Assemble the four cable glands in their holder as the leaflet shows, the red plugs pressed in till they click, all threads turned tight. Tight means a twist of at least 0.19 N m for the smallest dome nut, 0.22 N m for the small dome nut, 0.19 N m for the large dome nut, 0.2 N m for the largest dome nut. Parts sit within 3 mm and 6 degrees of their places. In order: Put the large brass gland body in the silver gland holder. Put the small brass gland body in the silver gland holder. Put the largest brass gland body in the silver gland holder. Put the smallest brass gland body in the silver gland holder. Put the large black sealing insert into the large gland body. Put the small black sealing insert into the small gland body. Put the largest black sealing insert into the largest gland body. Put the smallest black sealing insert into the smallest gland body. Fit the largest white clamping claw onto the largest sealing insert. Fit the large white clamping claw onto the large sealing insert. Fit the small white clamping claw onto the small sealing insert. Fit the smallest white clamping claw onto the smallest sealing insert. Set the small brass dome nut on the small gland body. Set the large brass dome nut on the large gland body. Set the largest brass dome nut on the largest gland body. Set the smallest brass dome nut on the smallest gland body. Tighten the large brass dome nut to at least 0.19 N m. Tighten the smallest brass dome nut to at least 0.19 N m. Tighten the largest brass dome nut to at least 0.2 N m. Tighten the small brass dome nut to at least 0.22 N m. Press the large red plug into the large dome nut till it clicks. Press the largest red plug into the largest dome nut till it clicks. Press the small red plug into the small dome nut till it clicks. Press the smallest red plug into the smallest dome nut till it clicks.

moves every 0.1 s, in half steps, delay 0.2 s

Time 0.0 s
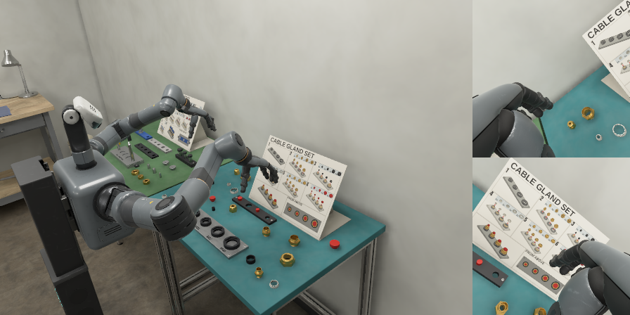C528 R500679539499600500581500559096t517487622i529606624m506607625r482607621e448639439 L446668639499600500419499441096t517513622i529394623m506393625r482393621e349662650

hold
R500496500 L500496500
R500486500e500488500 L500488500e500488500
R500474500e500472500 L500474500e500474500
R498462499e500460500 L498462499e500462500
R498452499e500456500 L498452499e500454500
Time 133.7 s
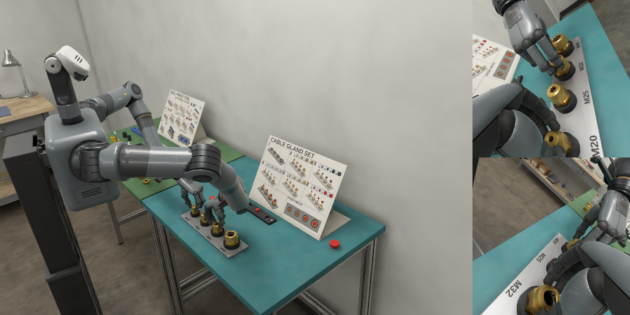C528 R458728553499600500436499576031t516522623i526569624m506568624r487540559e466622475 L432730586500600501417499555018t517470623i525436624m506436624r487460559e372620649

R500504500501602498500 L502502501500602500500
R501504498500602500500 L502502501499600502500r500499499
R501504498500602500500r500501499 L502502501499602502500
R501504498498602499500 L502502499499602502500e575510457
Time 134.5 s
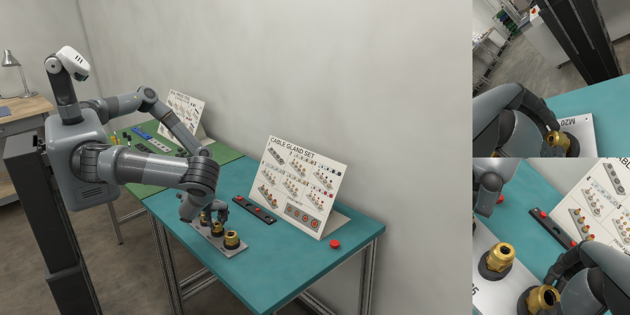C528 R458728553499600501574501567030t516522623i526569624m506568624r487542557e464626465 L432730587500600500552500585018t517470623i525436624m506436624r487458557e390624639

R499504498498594499500e493560556 L501504496502594501500
R499504498498560499500 L501502496500560500500
hold
hold
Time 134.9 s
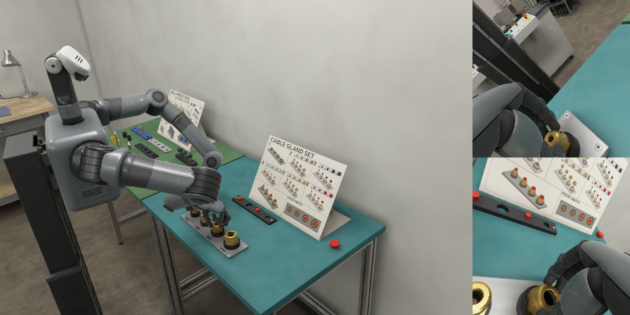C528 R458728552499600501600501501030t517522623i526569624m506568624r487542557e463640475 L433729587500600500595500530018t517470623i525436624m506436624r487458557e404624625

R498504499498500499500 Lt499487496r500499499
hold
hold
R498500499t501511498i500495499m500495499r500501500 L501498498500502500500t500490498i500504499m500505498
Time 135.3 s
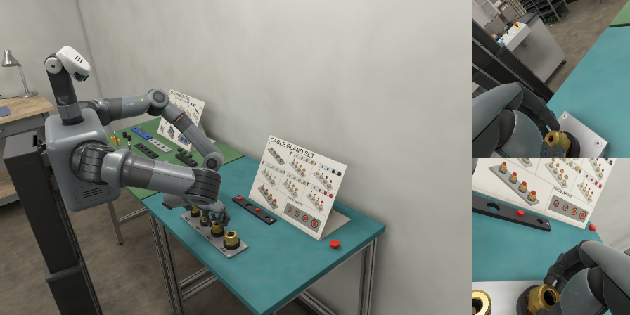C528 R458728552499600500600501499030t517522623i526570624m506568624r487542557e463640476 L433729587500600500596500528018t517470623i525436624m506436624r486457557e404624625

R498496499t500504500i500498500m500498500 L502496499500500500500t500497499i500501499m500502499
R498498499500484500500t500499500i500501500m500501500r500499500 L502496499500484500500t500501500i500499500m500499500
R498498499500464500500t500499500i500501500r500499500e505474483 L501496498500464500500i500499500m500499500
R498498499500436500500t500498500i500502500m500502500 L498498499500436500500t501501500i500498500m500498500
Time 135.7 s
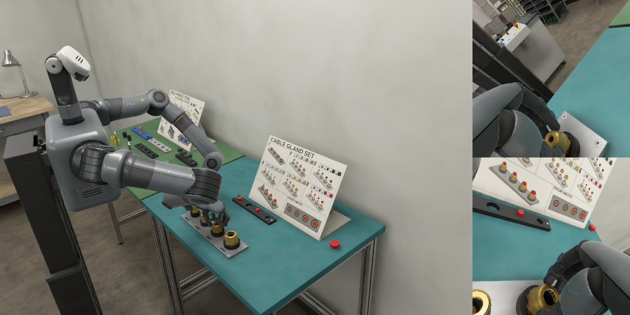C528 R458728552499600500600501501032t517522623i526570624m506569625r486543557e463640476 L433729587499600500596500529020t516471623i525435624m506436624r486457556e405624625

R498498499502412501500t500498500i500502500m500503500e505446452 L498500499500412500500t501502500i500497500m500498500e451498549
R500500500502400501500t500497500i500502500 L498500499500400500500
R498500501499396502500t500499500m500503500r500500501e498448456 L498500501500398500500i500499500
R498498499499396502500i500501500m500503500r500499505 L498500501499398498500t500501500m500498500r500502504
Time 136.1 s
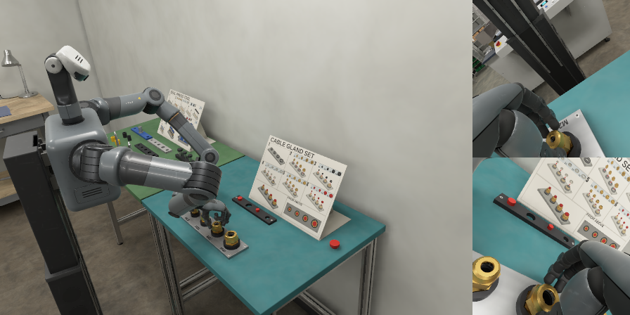C528 R458728552500600500586500551037t517519623i526573624m506572625r487542557e464632469 L433729587499600501567500574024t517473623i525432624m506433625r486457556e398624632

R500498500502396501500i500501500r500499505e499458483 L498500499499396498500i500499500r500501505
R501498498502396501500i500501500r500499506 L498500499498396499500t500501500r500501505
R501500498499398502500i500501500r500500505 L498500499500398500500r500501506
R502500499499398502500r500500504 L500500500501400498500
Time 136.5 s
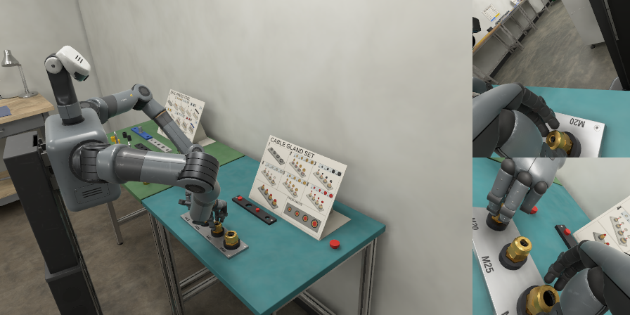C528 R458728552500600500526500597040t517518623i526574624m506575625r487541562e464622462 L432729587499600501497499600027t517474623i526431624m506431625r487458560e383623644

R502500499499398502500 L501500498499398498500t500501501r500501504
R502500499499398502500 L501500498499398498500
R502498501499398502500 L501498498501398498500
R501498502499396502500 L500498500501398498500e502520499
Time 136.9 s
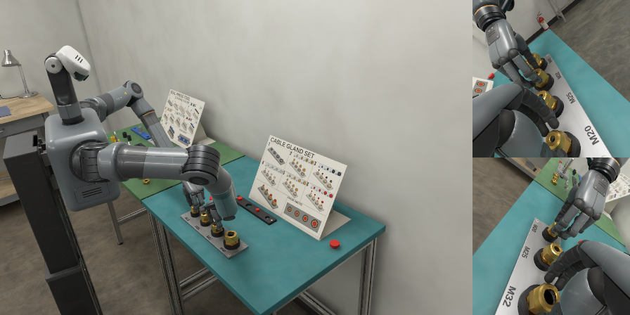C528 R458728552500600500452500588040t517518623i526575624m506575625r487540566e465619468 L432729586499600500428499570028t517476624i526431624m506431625r487460566e373620649

R501500502499396502500 L498500499502398499500e501548498
R499500502500396500500 L496502499502396501500
R499498504500398500500 L498500499502398501500e531564480
R499500502498398499500 L499500498502398501500
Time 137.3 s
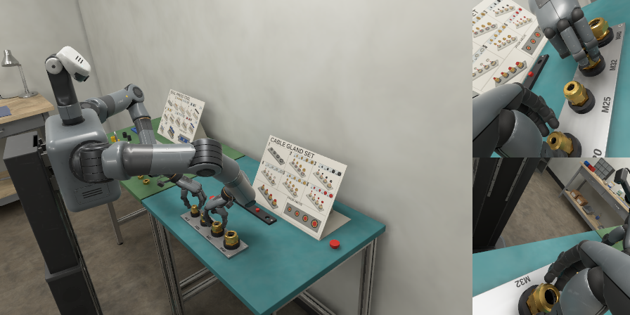C528 R458728552499600501402499520040t517518623i526575624m506575625r487540566e466622488 L433729586499600500400499490028t517476624i526431624m506431625r487460567e374627648

R501500502498396499500 L499500496502396499500e544572462
R499500502498396499500 L499500498502398499500
R499498504498404499500 L501500498502406501500e533566455
R499500502498440499500 L499500498502442501500
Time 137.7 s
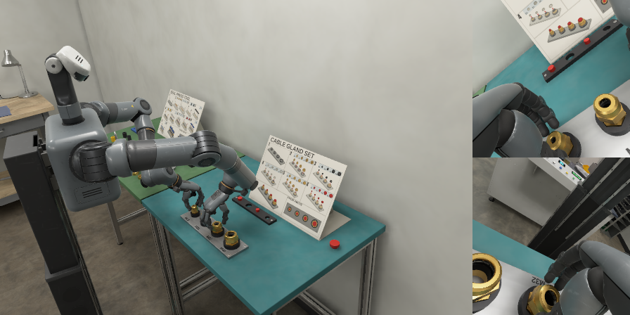C528 R458728552499600501411499454040t517518623i526575624m506575625r487540566e463624502 L433729586500600500428499430028t517476624i526431624m506431625r487460567e379637643

L499498498504478501500
hold
hold
L501500498
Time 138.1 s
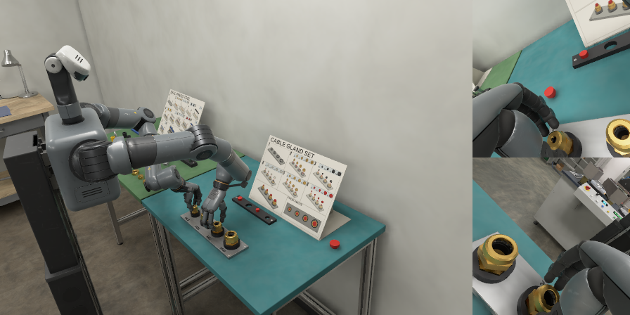C528 R458728552499600500433499426040t517518623i526575624m506575625r487540566e460623511 L432729586499600501458500409028t517476624i526431624m506431625r487460567e384646637

hold
hold
R498500501
hold
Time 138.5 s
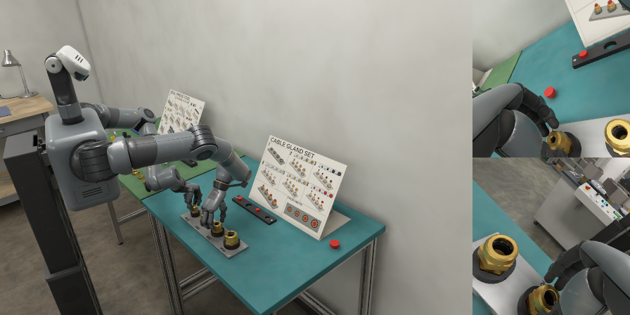C528 R458728552499600500433499426040t517518623i526575624m506575625r487540566e460623511 L433729586499600501457501410028t517476624i526431624m506431625r487460567e384647637

hold
hold
Rt500505500i500496500m500495500 L500502500t500494500i500503501m500505500
R498500499 L500502500498502499500
R498500499500502500500t500505500i500496500m500495500 L500502500t500494500i500505500m500505500
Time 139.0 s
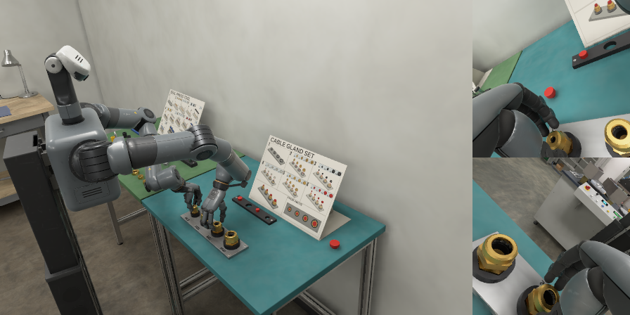C528 R458728552499600500433499426038t517519623i526574624m506574625r487540566e460623511 L433729586499600501457501410026t517474624i525431625m506432625r487460567e384647637

R500500500500506500500t500499500i500496500m500498500 L499500502500506500500t500500499i499507500
R500502500500518500500i500496500m500500499 L499500502502518501500t500498499i500502499m500501499
R500502500500536500500t500504499i500499500m500498499 L500500500500536500500t500491498i500503499m500503499r500500499
R500502500500564500500t501512498i500498499m500496499r500500498 L502502501500564500500t501485496i500504498m500504498r500500497e486454527
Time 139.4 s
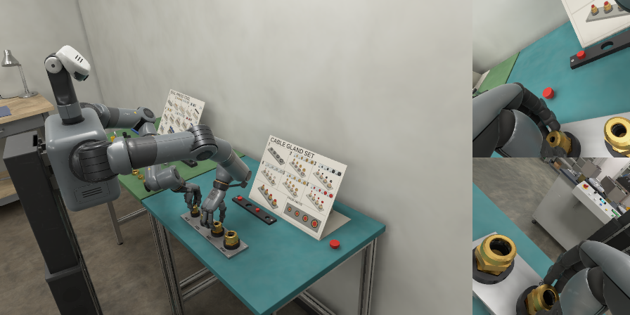C528 R458728552499600500428499430034t517520624i526570625m506571624r487540566e460623510 L433729586499600501451501413021t517473624i525436625m506436625r487460567e383645638

R498502499500588500500t501513498i500497499m500495499r500500497 L502502501500588500500t501485496i500506498m500505498
R498504499500600500500i500495499m500495499r500500497e521498425 L500502500500598500500t501485496i499506498m500506498r500500497e464432538
R498504499502600501500t502513498i500494499m500494499r500500497 L500504500498600499500t501484495i499507498m500507497r500500497
R498504499502602501500t502515497m500493498r500500497 L500504500498604499500t502483495r500500497e461436528
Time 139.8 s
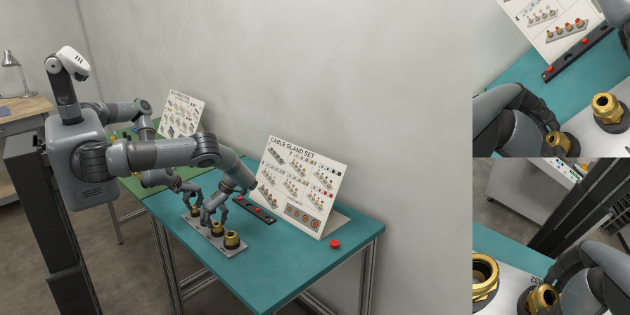C528 R458728552499600500404499473031t516522623i526570624m506570624r487540564e463625502 L433729586499600502416500447018t517471623i525436624m506436624r487460564e380638643

R498504499500602500500i499493499r500500497 L499504502498602499500r500500497
R500504500500600500500t503516497r500500497 L502504501499602502500r500500497
R500504500502600501500i500494499 L502504501499602502500
R500504500502602501500r500501498 L502504501498602501500r500499498
